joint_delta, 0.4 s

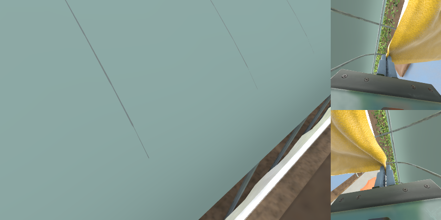R joints 133 32 -81 109 67 -91 -15, 476 -88 510, 94 2 -35, 35 0 94, 4. L joints 121 40 -65 113 62 -99 -26, 472 160 513, 94 2 -35, -35 -1 -94, 3. Torso joints 327. Base. Camera 1508 -115 1065, -58 48 -66, 62 78 2

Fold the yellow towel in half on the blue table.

R497483506538518470548496 L486552520558538485508497 B500500500
